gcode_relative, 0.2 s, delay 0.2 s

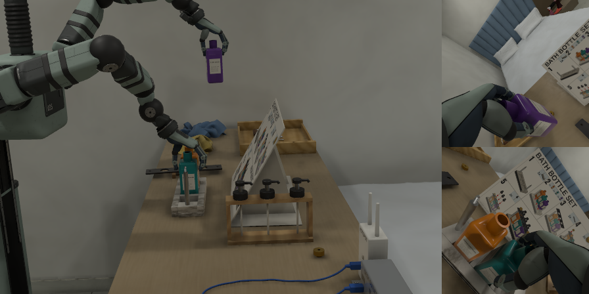R 504 38 109, -1 1 -100, 99 13 -1, 62, tips 13 2 104, 18 77 105, 3 76 105, -10 75 102. L 555 360 409, -1 0 -100, -98 -21 1, 45, tips 13 -11 105, 18 -68 105, 4 -69 105, -10 -69 102. Base. Camera 798 -1595 603, -11 96 -26, 99 11 -5

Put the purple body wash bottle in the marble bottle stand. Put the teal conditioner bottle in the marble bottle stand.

T1 G91 G1 X-0.1 Y-0.2 Z4.5 A0.0 B0.0 C0.0 S56.2
T1 M100 (thumb) -0.1 -1.7 0.3
T1 M100 (index) 0.0 2.3 0.0
T1 M100 (middle) 0.0 2.2 0.0
T1 M100 (ring) 0.0 1.8 0.0
T2 G91 G1 X-0.6 Y-4.2 Z-0.5 A0.0 B0.0 C0.0 S30.5
